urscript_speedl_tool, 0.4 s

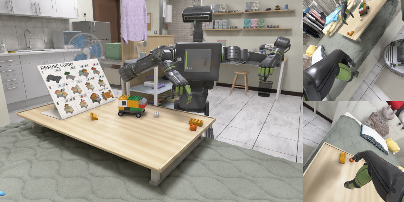R 138 299 1011, -1 100 1, 68 2 -74, 80, tips 15 -1 124, 24 94 125, 7 94 125, -10 41 66, -21 39 59. L 626 243 1203, 1 100 1, 84 -1 54, 8, tips 15 -31 125, 15 -63 125, 6 -44 75, -10 -40 66, -22 -39 59. Base. Camera 529, 0 29 96, 100 0 0

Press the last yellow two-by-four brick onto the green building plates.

speedl(in_tool([0.058, 0.150, 0.062, -0.03, -0.01, -0.62]), a=5) # right
rq_move(42) # right
set_thumb([0.000, 0.000, 0.000]) # right
set_index([0.000, 0.000, 0.000]) # right
set_middle([0.000, 0.000, 0.000]) # right
set_ring([0.000, 0.000, 0.000]) # right
set_little([0.000, 0.000, 0.000]) # right
speedl(in_tool([-0.001, 0.000, 0.001, 0.00, 0.00, 0.00]), a=5) # left
rq_move(234) # left
set_thumb([0.000, 0.000, 0.000]) # left
set_index([0.000, 0.000, 0.000]) # left
set_middle([0.000, 0.000, 0.000]) # left
set_ring([0.000, 0.000, 0.000]) # left
set_little([0.000, 0.000, 0.000]) # left
set_base([0.000, 0.000, 0.000])
